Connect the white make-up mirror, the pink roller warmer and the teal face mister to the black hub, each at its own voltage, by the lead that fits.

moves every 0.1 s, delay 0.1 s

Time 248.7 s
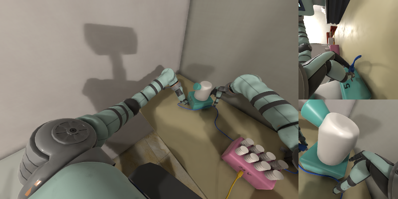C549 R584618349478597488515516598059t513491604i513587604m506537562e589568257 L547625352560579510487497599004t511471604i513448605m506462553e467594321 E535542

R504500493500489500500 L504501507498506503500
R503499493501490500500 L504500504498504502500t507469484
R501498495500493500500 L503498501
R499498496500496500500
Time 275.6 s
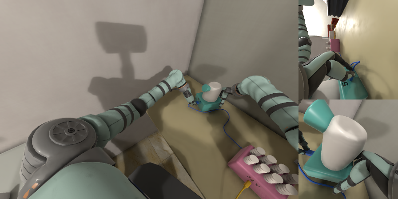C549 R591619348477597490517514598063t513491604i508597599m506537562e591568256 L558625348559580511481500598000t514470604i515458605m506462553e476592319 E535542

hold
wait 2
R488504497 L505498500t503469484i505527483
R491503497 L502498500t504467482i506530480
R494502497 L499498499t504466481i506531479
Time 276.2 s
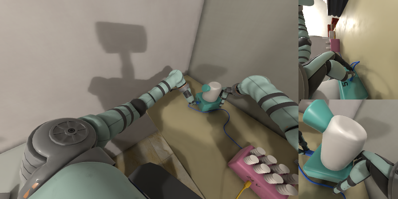C549 R592619348477597489516515598063t513491604i511596600m506537562e591567256 L557625348560579512481500598000t513470604i515458605m506462553e475593319 E535542

R495501497 L498498499
R495500496 L497498499
R495499496 L497498498
R494498496i508480504
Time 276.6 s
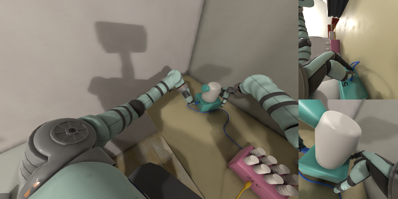C549 R593619347478597488514515598059t513491604i520589604m506537562e590567257 L556625347560579512481500598000t513470604i515458605m506462553e473594318 E535542

Ri506482503 L500498499
Ri505483503
Ri504485503
Ri503485503
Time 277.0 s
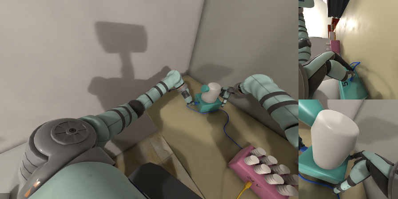C549 R593619347478597488513516598058t513491604i520586605m506537562e590567257 L555625347560579511481500598000t513470604i515458605m506462553e473594318 E535542

Ri503486502 Lt504465481
R494499497i503486502 Lt504471485i505525484m500500501
R495499497i503487502 Lt501489495i501506496m500501504
R496498497i503488502 Lt500508499i499487500m499500506
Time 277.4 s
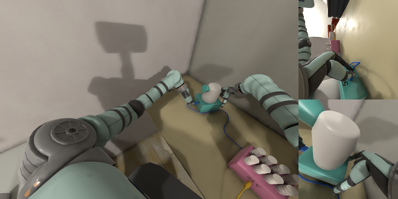C549 R593619347478597487513516598057t513491604i518584605m506537562e590567257 L555625347560579511481500598000t513470604i515458605m506462553e473594318 E535542

R497498496i502488502 Lt500513500i498482500
R498498496 L502497499t500514501i497480501m500500505
R500497495i501490501 L501495498t500508501i497480502m500501503
R501496493i501491501 L502489498t500502500i497484501m500501503
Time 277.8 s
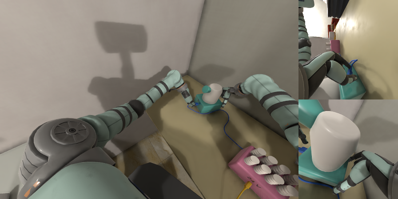C550 R594619347478597487512516598055t513491604i517580606m506537562e590566257 L555625347560579511481500598016t513482604i514443604m505463560e473594318 E535542

R501496492i500493501 L502484498
R501496493 L502481498500502500500i500503500
R500497494i499496501 L505478499500504500500i501507500
R501498495 L505481500500503500500
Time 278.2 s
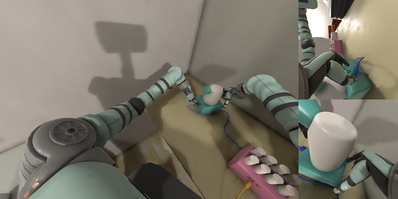C549 R595618345478597487511516598053t513491604i517575607m506537562e592567255 L557617347561579510484500599020t513482604i512436605m505463562e475590321 E535542

R501498496i499498500 L503487499500502500500
Ri497508498 L502492499i500502500
Ri497513497
Ri497512497
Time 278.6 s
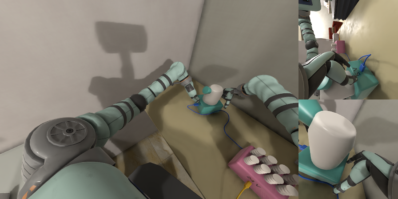C549 R595618344478597486510516598055t513491604i514580606m506537562e593567255 L559614348561579508486500599019t513482604i513439605m505463562e476588322 E535542

hold
hold
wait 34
R499495498 L498497498
R500491497 L496496498
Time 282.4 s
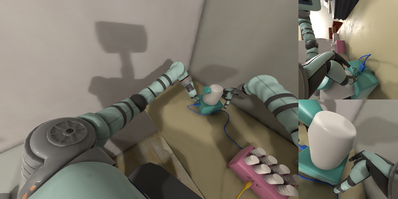C549 R595618344478597486510516598058t513491604i513587604m506537562e593567255 L559614348561579509486500599018t513482604i513439605m505463562e476588322 E535542

R501486496 L494494497
R501481495 L493493496
R502471493 L490491496
R503462493 L486488496
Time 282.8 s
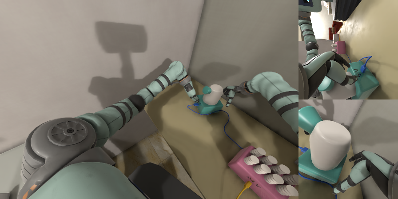C549 R596612343478597487510516598058t513491604i513587604m506537562e597564252 L556612347561579509486500599018t513482604i513439605m505463562e472589322 E535542

R503457494 L483484494
R502454495 L481481492
R501453496 L482477490
R499453498e499473504 L485474489
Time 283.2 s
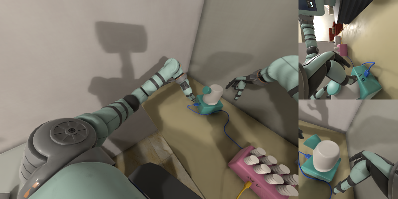C549 R598593342478597487511516598058t513491604i513587604m506537562e600556252 L549605344561579509486500599018t513482604i513439605m505463562e464590324 E535542

R495453499 L487474488
R490455499 L488474488
R482458500 L488473488
R475461501 L488474488
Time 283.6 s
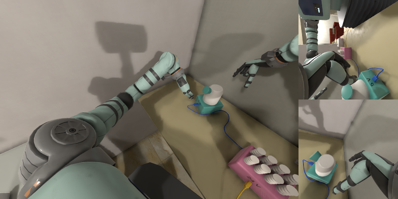C549 R596575342478597487511516598058t513491604i513587604m506537562e599547253 L543595340561579509486500599018t513482604i513439605m505463562e459588326 E535542

R472466501 L490478490
R475470501 L492482492
R482478500 L495487494
R488486499 L497492495
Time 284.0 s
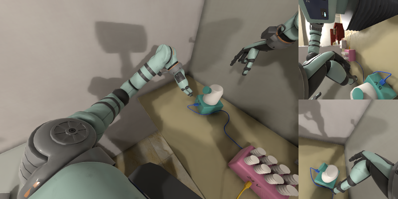C549 R584559343478597487511516598058t513491604i513587604m506537562e595537256 L539585336561579509486500599018t513482604i513439605m505463562e454583329 E535542

R495493499 L499495497
hold
R500498498 L500499499
hold
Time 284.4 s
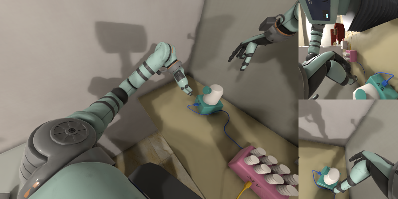C549 R581557343478597486510516598058t513491604i513587604m506537562e594536257 L538583335561579509486500599018t513482604i513439605m505463562e454583329 E535542

hold
E498500
E483501
E455502
E421503
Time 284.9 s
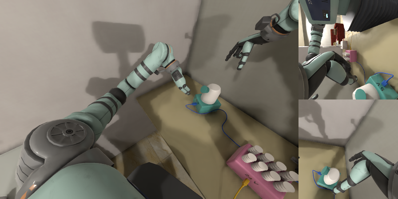C550 R573557349479597485504516599058t513491604i513587604m506537562e592536263 L531583337560579513479500598018t513482604i513439605m505463562e447583326 E531542

E391504
E371504
E364505
E372505
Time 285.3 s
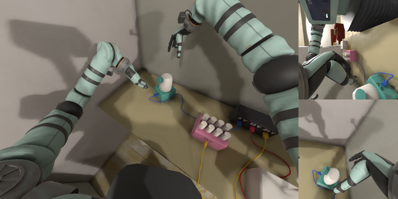C552 R515556369487597477461516591058t513491604i513587604m506537562e568535299 L481583340549579537440500580018t513482604i513439605m505463562e410582294 E506543

E393504
E425502
hold
hold
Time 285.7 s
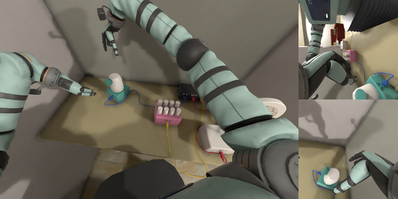C553 R451556361498597474425516564058t513491604i513587604m506537562e529535323 L433583321528579555411500545018t513482604i513439605m505463562e390582248 E479544

hold
hold
hold
hold
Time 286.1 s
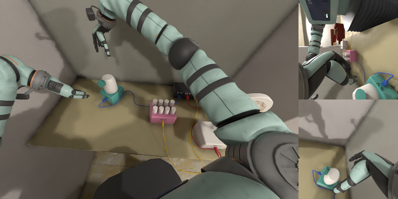C553 R448556360499597474424516563058t513491604i513587604m506537562e527535323 L432583320526579556410500543018t513482604i513439605m505463562e390582246 E478544

hold
hold
hold
hold
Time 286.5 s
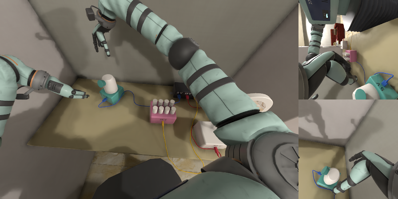C553 R448556360499597474424516563058t513491604i513587604m506537562e527535323 L432583320526579556410500543018t513482604i513439605m505463562e390582246 E478544

hold
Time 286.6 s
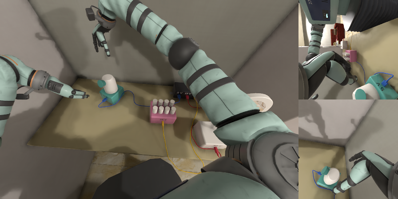C553 R448556360499597474424516563058t513491604i513587604m506537562e527535323 L432583320526579556410500543018t513482604i513439605m505463562e390582246 E478544

hold
hold
hold
hold
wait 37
done
